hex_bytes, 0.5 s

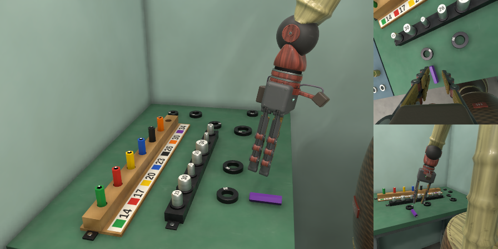R 159 384 661, -22 96 -15, 50 24 83, 35. Camera 1268, -1 40 92, 100 3 0

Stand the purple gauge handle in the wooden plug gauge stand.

5D071A8615EF8B64AEBB9
